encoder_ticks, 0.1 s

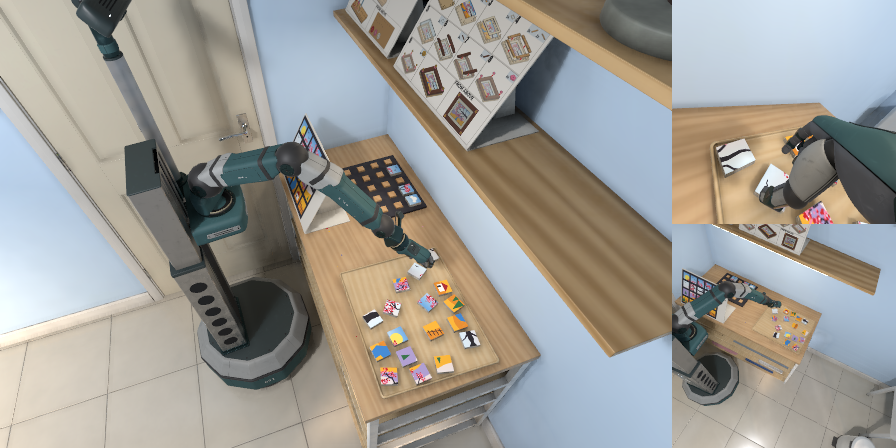R joints 35 61 77 2 28, 665 -383 64, 25 17 -95, 55 -83 0, 37, tips 15 11 124, 15 83 125, 6 43 74. Torso joints 677. Base. Camera 162 -1058 1227, 19 62 -76, 93 -36 -6
2442,2738,2921,2074,2363,37,15,11,124,15,83,125,6,43,74,677,0,0,2048

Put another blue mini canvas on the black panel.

2504,2774,2851,2102,2382,37,15,12,124,15,83,125,6,43,74,677,0,0,2048
